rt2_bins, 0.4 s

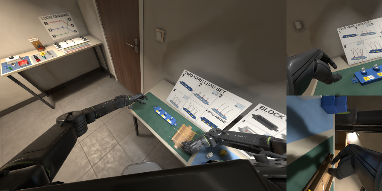R 243 -279 17, 45 57 -69, -76 65 4, 4, tips 12 28 104, 13 51 105, 6 37 63, -8 34 55, -18 33 50. L 561 -76 94, -7 -68 -73, -65 58 -48, 8, tips 13 -24 105, 13 -54 105, 5 -37 62, -8 -34 55, -18 -33 50. Base. Camera 129 -10 695, 63 -7 -77, -11 -99 0

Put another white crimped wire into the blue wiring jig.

0 126 129 131 128 128 128 240 128 128 128 128 128 128 128 128 128 128 128 128 128 128 128 128 128 128 128 128 128 228 128 128 128 128 128 128 128 128 128 128 128 128 128 128 128 128 128 128
